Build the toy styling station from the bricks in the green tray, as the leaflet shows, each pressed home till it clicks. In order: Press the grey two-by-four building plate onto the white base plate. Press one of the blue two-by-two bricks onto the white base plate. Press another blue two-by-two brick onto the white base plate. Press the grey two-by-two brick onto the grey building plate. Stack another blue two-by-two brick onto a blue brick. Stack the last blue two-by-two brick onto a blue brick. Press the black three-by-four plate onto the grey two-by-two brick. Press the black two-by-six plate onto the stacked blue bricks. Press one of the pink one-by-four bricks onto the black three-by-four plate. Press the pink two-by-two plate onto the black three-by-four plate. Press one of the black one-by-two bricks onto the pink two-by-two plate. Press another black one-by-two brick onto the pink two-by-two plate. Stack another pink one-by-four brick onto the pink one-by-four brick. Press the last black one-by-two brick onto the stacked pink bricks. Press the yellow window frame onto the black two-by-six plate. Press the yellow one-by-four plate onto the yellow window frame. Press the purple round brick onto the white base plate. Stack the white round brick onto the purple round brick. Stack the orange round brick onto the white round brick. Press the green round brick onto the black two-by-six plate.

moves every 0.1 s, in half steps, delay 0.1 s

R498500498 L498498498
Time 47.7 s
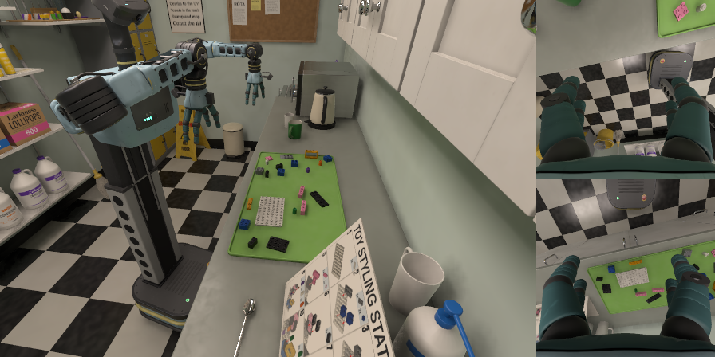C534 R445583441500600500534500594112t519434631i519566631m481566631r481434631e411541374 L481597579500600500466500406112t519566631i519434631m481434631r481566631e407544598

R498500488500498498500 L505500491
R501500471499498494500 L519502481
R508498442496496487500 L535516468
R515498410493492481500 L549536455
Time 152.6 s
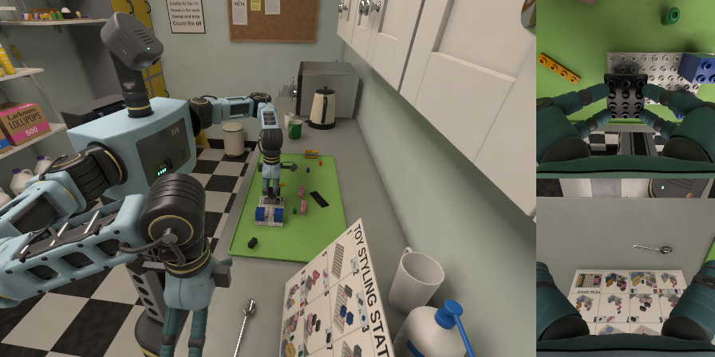C534 R472605304500600500512500599112t519405613i519594613m481594613r481406613e399574299 L501647444500600500490500400034t519525611i519475611m481475611r481525611e488587520

hold
hold
hold
L500504502
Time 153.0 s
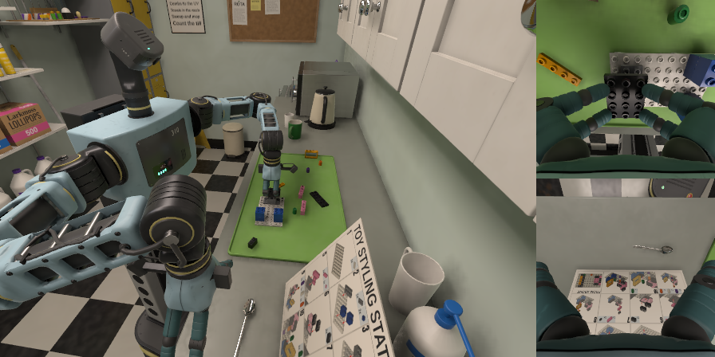C534 R472605304500600500512500599112t519405613i519594613m481594613r481406613e399574299 L501648445500600500490500400034t519525611i519475611m481475611r481525611e488587520

L502508502
L502510502
L500508502
L496506502498500500500
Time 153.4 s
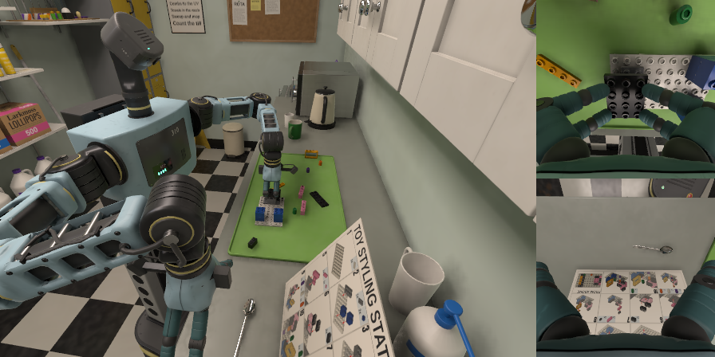C534 R472605304500600500512500599112t519405613i519594613m481594613r481406613e399574299 L501650445500600500490500400034t519525611i519475611m481475611r481525611e488588520

L494504502
L496506502500500500500
L498508502
L498512502502500500500
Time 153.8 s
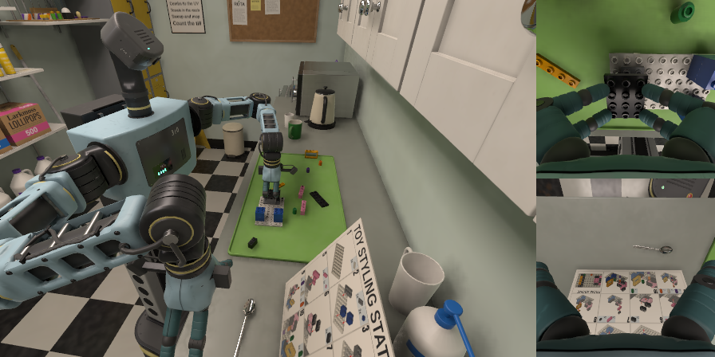C534 R472605304500600500512500599112t519405613i519594613m481594613r481406613e399574299 L501650445500600500490500400034t519525611i519475611m481475611r481525611e487588520

L498516502
L498520502504500500500
L498524502
hold
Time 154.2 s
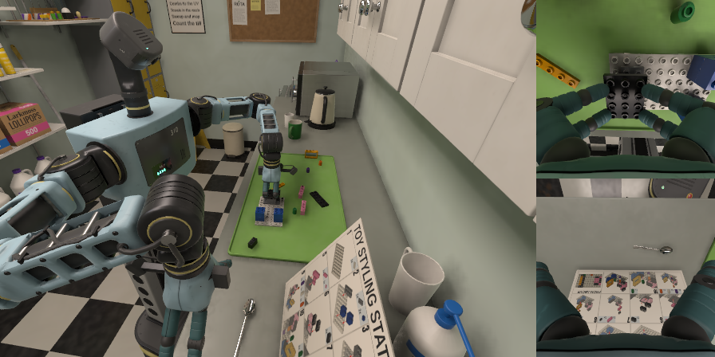C534 R471605304500600500512500599112t519405613i519594613m481594613r481406613e399574299 L501650445500600501490501400034t519524610i519474611m481474611r481524610e488588520

hold
hold
L498512502
L498502502
L498498500
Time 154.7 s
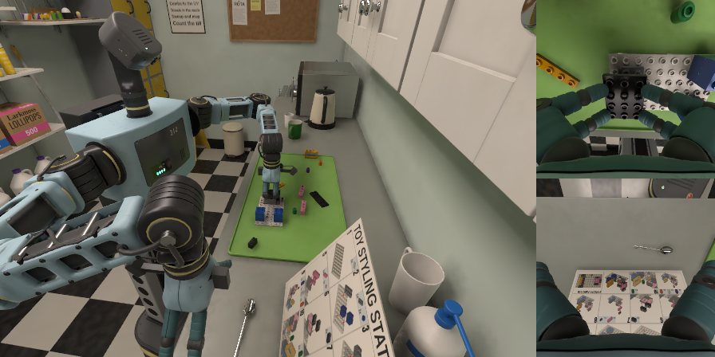C534 R471605304500600500512500599112t519405613i519594613m481594613r481406613e399574299 L501650444500600501490501400034t519524609i519474610m481474610r481524609e488588519

L498494500
L498496500
hold
L498502502
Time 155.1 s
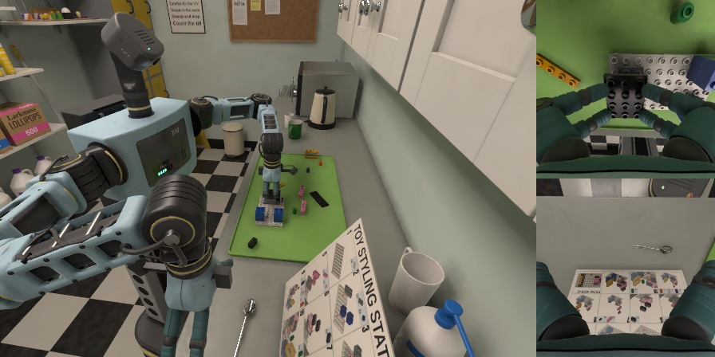C534 R472605304500600500512500599112t519405613i519594613m481594613r481406613e399574299 L501650444500600501490501400034t519525611i519475611m481475611r481525611e488588519

L498504502
L498506502
L498508502502500500500
L498510502
